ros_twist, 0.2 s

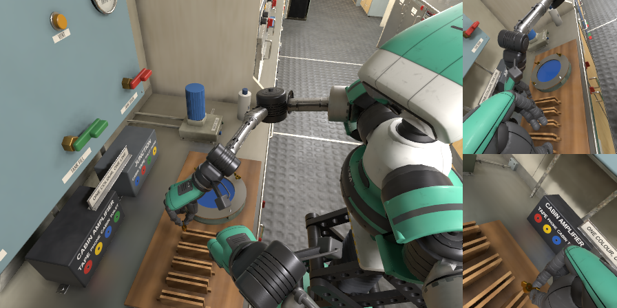R 528 100 96, 3 3 -100, 94 34 3, 0, tips 15 38 124, 17 51 125, 7 45 63, -10 43 56, -22 42 50. L 364 254 220, 0 0 -100, -46 89 0, 25, tips 15 -27 124, 23 -67 126, 6 -68 125, -10 -40 66, -22 -39 59. Base. Camera 366 493 722, 8 -73 -68, -99 -14 4

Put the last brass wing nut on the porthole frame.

right_twist: {linear: {x: -0.196, y: -0.188, z: 0.000}, angular: {x: 0.02, y: -0.04, z: 0.30}}
right_gripper: {position: 0.000}
right_thumb: {thumb_x: 0.000, thumb_y: 0.000, thumb_z: 0.000}
right_index: {index_x: 0.000, index_y: 0.000, index_z: 0.000}
right_middle: {middle_x: 0.000, middle_y: 0.000, middle_z: 0.000}
right_ring: {ring_x: 0.000, ring_y: 0.000, ring_z: 0.000}
right_little: {little_x: 0.000, little_y: 0.000, little_z: 0.000}
left_twist: {linear: {x: 0.000, y: 0.000, z: 0.000}, angular: {x: 0.00, y: 0.00, z: 0.00}}
left_gripper: {position: 0.025}
left_thumb: {thumb_x: 0.000, thumb_y: 0.000, thumb_z: 0.000}
left_index: {index_x: 0.000, index_y: 0.000, index_z: 0.000}
left_middle: {middle_x: 0.000, middle_y: 0.000, middle_z: 0.000}
left_ring: {ring_x: 0.000, ring_y: 0.000, ring_z: 0.000}
left_little: {little_x: 0.000, little_y: 0.000, little_z: 0.000}
cmd_vel: {linear: {x: 0.000, y: 0.000}, angular: {z: 0.00}}
